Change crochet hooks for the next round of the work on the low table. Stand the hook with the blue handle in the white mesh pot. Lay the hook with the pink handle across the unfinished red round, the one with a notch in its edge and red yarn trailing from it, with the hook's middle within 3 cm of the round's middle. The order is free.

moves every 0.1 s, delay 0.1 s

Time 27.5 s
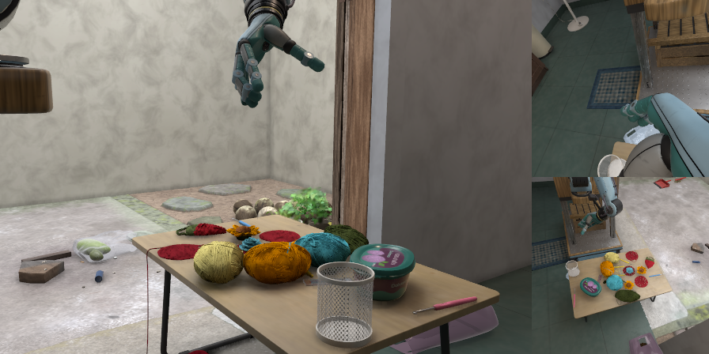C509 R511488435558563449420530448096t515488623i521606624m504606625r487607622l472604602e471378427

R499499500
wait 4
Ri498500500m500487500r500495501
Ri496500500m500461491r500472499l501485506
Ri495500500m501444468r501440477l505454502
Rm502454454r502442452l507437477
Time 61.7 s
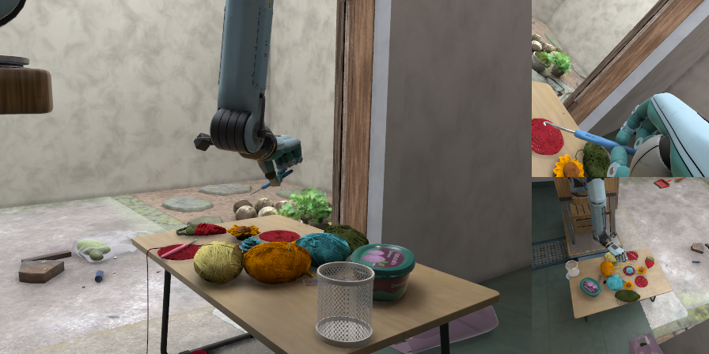C509 R514538495535583543523448582000t518536606i519554608m507545563r490543556l478542551e493413448

R522481426484487473500
R522483425483487474500
R522484425483487476500
R522486427483487478500
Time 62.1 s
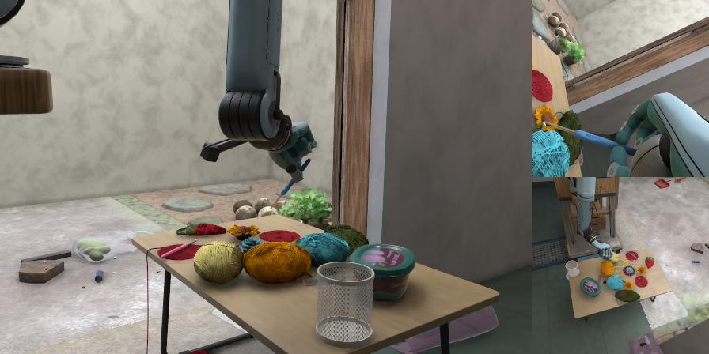C509 R522531470554576536494461592000t518536606i519554608m507545563r490543556l478542551e494408441

R521488428484488480500
R520491433485488483500
R519493436487489485500
R517494443489489488500
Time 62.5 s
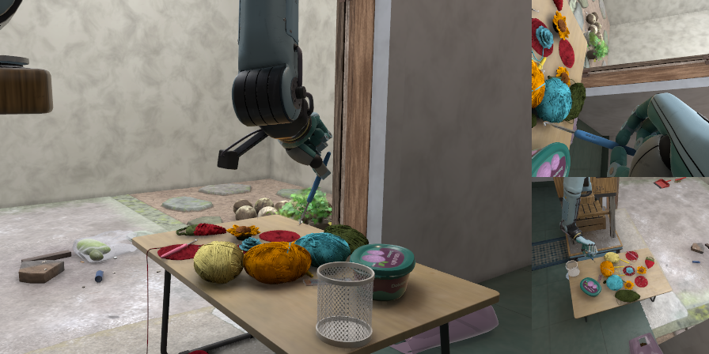C509 R529528449565569532476479595000t518536606i519554608m507545563r490543556l478542551e496406435

R515496448491490490500t500506497
R513498454493490492500t500504498i501496497
R511501460494491494500t501503499i501497498m500499501r500499501l501499501
R509503467496493495500m500499502r500499502l501499502
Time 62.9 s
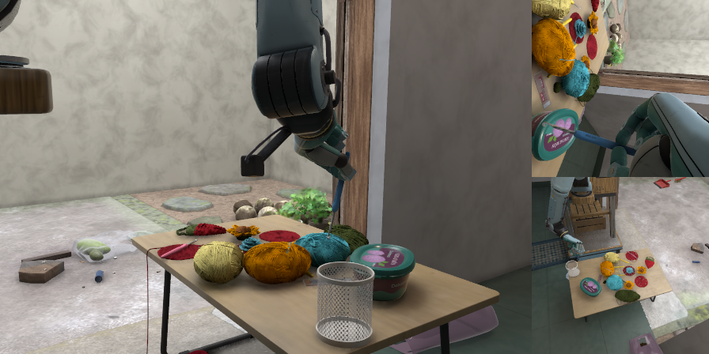C509 R535526431570564533462494592000t518536606i519554608m507545563r490543556l478542551e500407428

R508506474497494496500m500499503
R505506483r500500502
R503504490
hold
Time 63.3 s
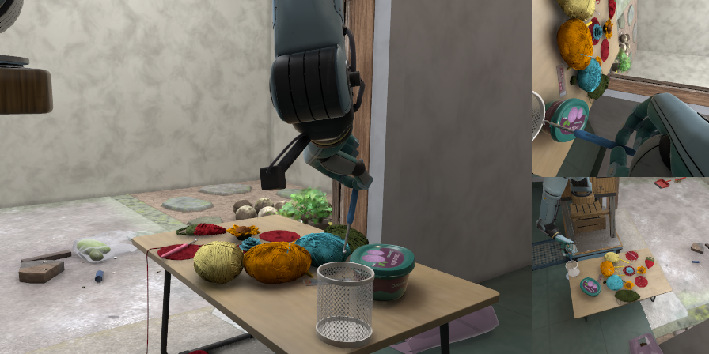C509 R538528421570562536455500589000t518536607i519554608m507544566r490542559l478541553e505411423

hold
hold
hold
R499509500
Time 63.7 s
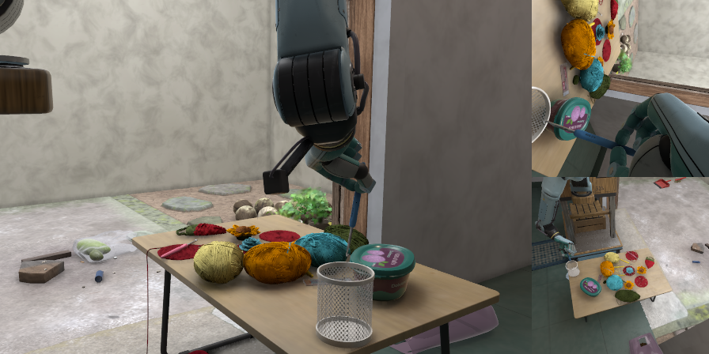C509 R538529421570562536455500589000t518536607i519554608m507544566r490542559l478541553e505411422

R498521500
R498534499e518536501
R498541499
R498543499
